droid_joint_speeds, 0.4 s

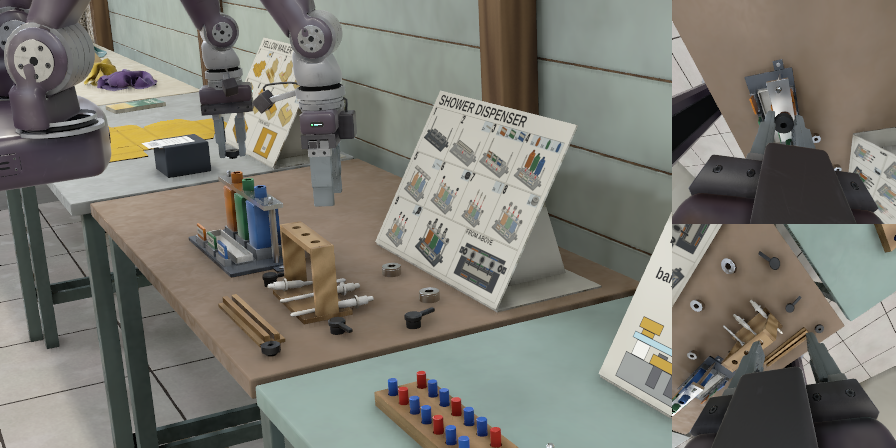R joints 33 26 27 93 0 35 -2, 394 -407 211, 0 0 -100, -52 -85 0, 62. L joints -9 20 40 94 1 25 76, 416 132 174, 1 -1 -100, 93 -36 1, 26. Torso joints 803. Base. Camera -171 -1864 615, 35 89 -28, 92 -39 -7

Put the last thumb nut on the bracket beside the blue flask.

[0.00, 0.00, 0.00, 0.00, 0.00, 0.00, 0.00, 0.34, 0.20, 0.00, 0.00, 0.01, 0.01, 0.01, 0.70, 1.00, 0.000, 0.000, 0.000, 0.000]
